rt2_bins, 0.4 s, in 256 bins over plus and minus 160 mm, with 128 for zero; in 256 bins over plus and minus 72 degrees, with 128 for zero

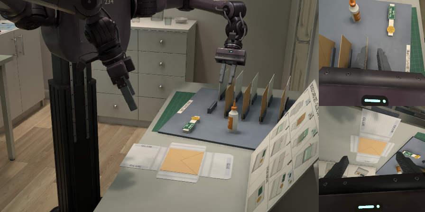R 457 -88 204, 20 33 -92, -86 51 0, 110. L 354 406 144, 29 -49 -82, -86 -51 1, 24. Base. Camera 1375 -699 600, -74 57 -36, 61 79 2

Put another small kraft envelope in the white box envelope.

0 128 128 128 128 128 128 0 134 134 110 128 128 128 199 128 128 128
